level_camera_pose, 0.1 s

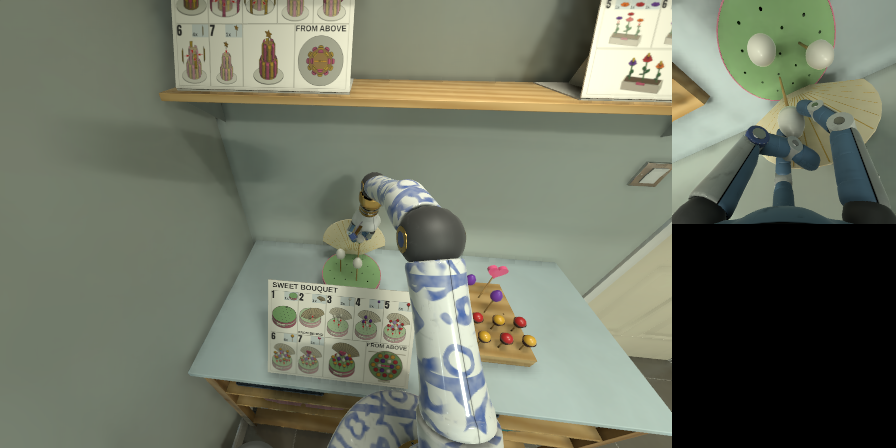R 93 589 627, -5 98 20, -48 -20 86, 37, tips 0 28 102, 23 12 151, -22 11 151. Base. Camera 1628, 0 64 77, 100 0 0
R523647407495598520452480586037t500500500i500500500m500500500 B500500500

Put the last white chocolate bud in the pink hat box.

R523649406495598520452480586022i495499499m506499499
